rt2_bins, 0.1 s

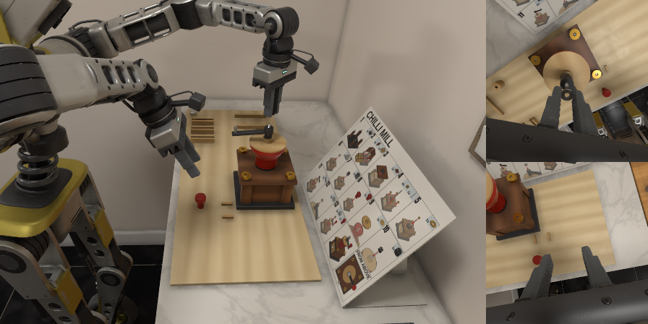R 397 -70 239, 46 8 -89, 17 -99 0, 42. L 550 136 275, 1 0 -100, -58 -82 0, 17. Camera 531 -693 706, -4 81 -58, 99 9 6

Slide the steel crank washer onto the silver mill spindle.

0 128 128 128 128 128 128 158 128 128 126 128 128 128 232
